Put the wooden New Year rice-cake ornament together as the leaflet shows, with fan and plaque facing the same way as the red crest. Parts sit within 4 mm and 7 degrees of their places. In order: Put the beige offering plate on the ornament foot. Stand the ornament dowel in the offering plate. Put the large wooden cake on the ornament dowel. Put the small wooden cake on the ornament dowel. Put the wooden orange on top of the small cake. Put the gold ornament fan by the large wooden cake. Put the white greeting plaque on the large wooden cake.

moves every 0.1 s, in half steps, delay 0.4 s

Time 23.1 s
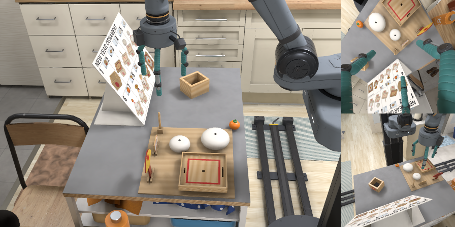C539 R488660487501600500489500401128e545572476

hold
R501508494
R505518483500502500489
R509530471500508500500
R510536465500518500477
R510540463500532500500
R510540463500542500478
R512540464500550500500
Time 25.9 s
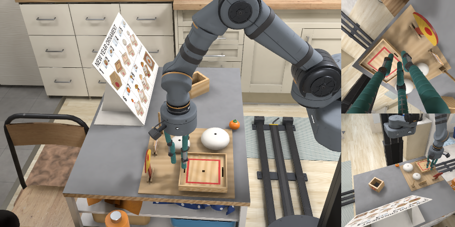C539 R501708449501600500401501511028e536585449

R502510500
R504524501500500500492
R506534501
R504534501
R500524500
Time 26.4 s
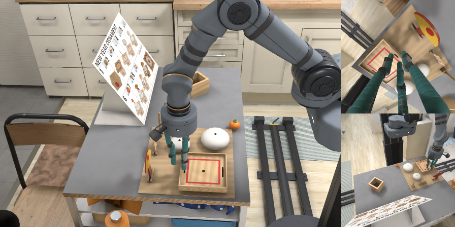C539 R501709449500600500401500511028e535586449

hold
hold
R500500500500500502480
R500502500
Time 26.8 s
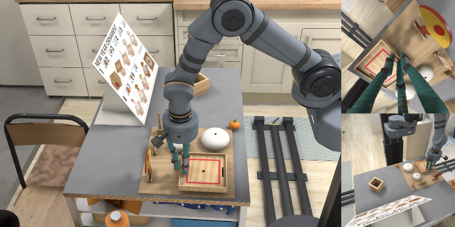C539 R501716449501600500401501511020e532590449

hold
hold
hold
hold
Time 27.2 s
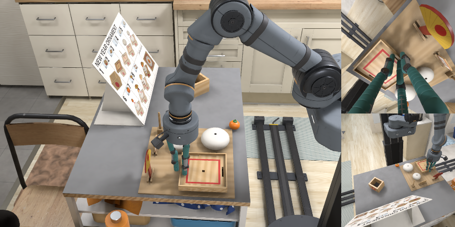C539 R501716449500600500401500511018e532590449

hold
hold
hold
hold
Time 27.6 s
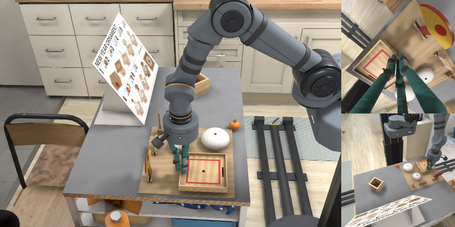C539 R501716449500600500401500511009e532590449

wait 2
R500484500
R502466502500498500500
R507444521500494498500
R513434545500486498500
R518440572500470498500
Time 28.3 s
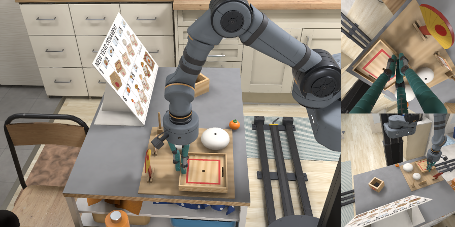C539 R501716449500600500401500511009e532590449

R523456589500450498500
R526470598500434498500
R528480600500426498500
R526488598501422496500
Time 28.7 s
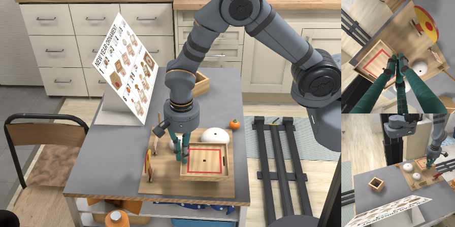C539 R502705453499600500400499506009e538583452

R526492598503420496500
R526494600502422498500
R526494600500422498500
R526494600500420498500
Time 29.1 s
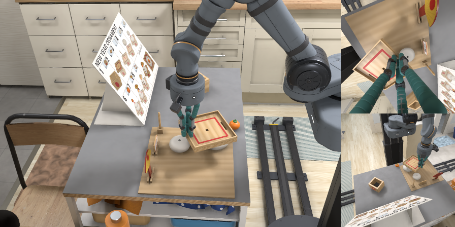C539 R507698473499600500408499461009e543576466

R525496602502420498500
R528496600502422498500
R528494598502422498500
R526494600502420498500
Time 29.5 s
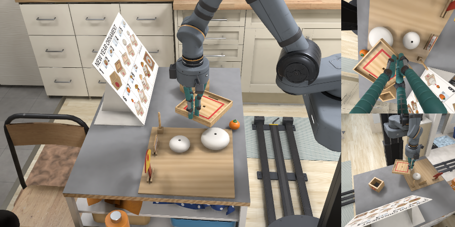C539 R513696497500600500451500413009e546574485

R525494602502424498500
R527496604502434498500
R527500602504448501500
R524506595504468501500
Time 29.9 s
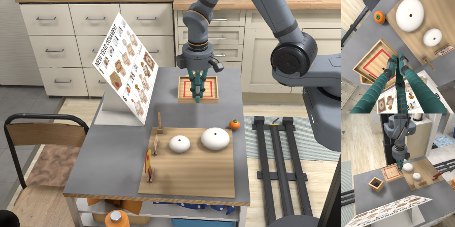C539 R518695519500600501509501400009e549574501

R520512583502484500500
R513518557
R507520528
R503512509
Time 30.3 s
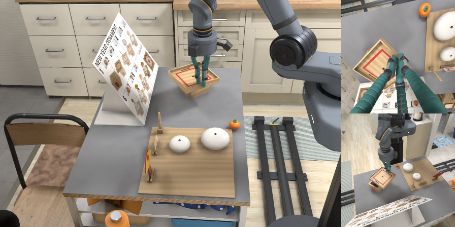C539 R524695541500600502551502414009e553576516

hold
hold
hold
R500500500
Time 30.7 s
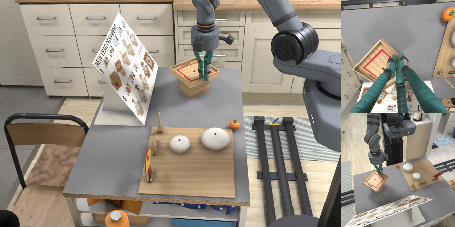C539 R526699551500600501555501416009e553579523

R500504500498498500500
R500508502
R497510504
R498510502
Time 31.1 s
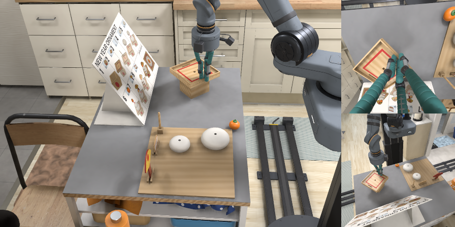C539 R526699552500600502554502416009e553579523

R500508500500500500500
R500506500
R500506500
R500506500
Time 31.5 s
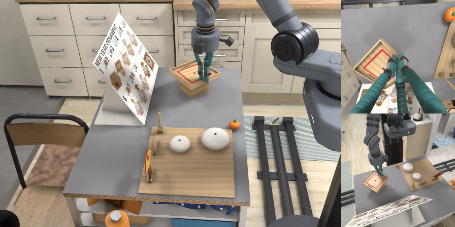C539 R526701552500600501555501417009e553580525

R500506500
R500506500
R500506500
hold
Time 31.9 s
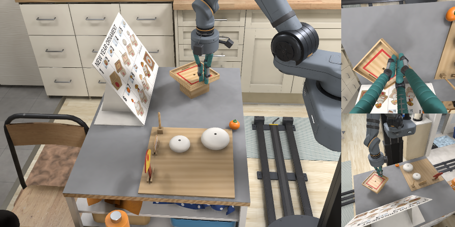C539 R526703552500600500555500417009e552582526

hold
R500502500498500500512
hold
hold
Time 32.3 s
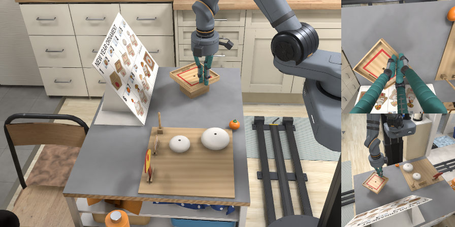C539 R526704552500600501555501417009e551582526

hold
hold
hold
R500500500
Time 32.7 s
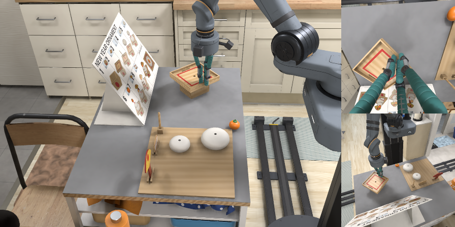C539 R526704552500600500555500416012e551582527

R500486500
R495470495
R476460472500504500500
R456460448500512500503
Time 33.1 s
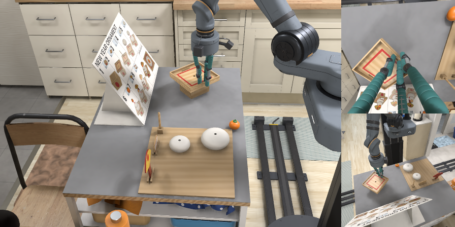C539 R526704552500600500555500417020e551582526

R444470434500522500500
R440480433500532500500
R444488436500536500500
R446490436498538500505
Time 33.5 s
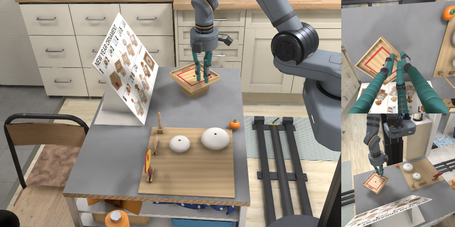C539 R524699550500600500554500416021e552579523

R446492436498538500500
R444492436500536500506
R444494436500536502500
R444494436500536502500
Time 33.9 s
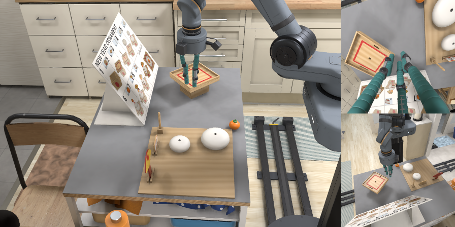C539 R511693533500600500532500405025e545578508

R444496436500536502500
R442498433500534502500
R442504433498526500500
R444510438498516500500
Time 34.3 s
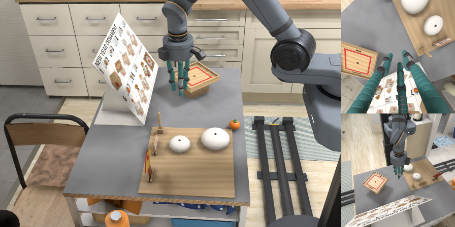C539 R500692521500600500508500400033e541579501

R461518457500508502500
R479522478
R493514493
hold
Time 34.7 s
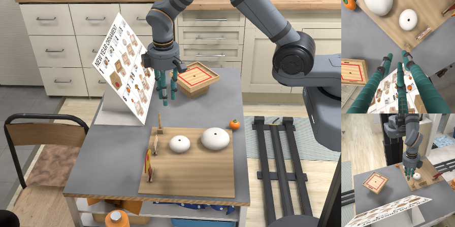C539 R487692505501600500482500402033e532584489

hold
R502512500
R502524500500500500490
R502532500
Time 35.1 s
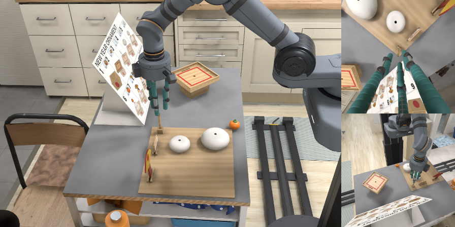C539 R483695500500600500480500402033e529586488

R500534500500500500484
R500530498
R502524498
R500512500
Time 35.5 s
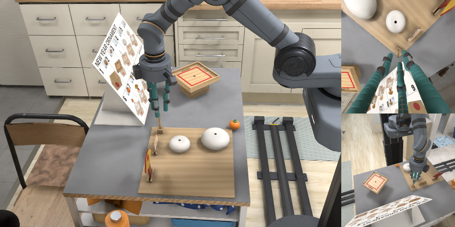C539 R483698500500600500480500402032e529587488

hold
hold
R500500500500500500483
hold
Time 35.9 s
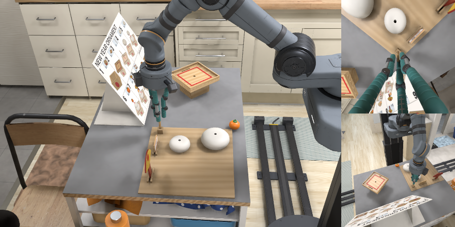C539 R483704500500600500480500402016e526590488

hold
hold
hold
hold
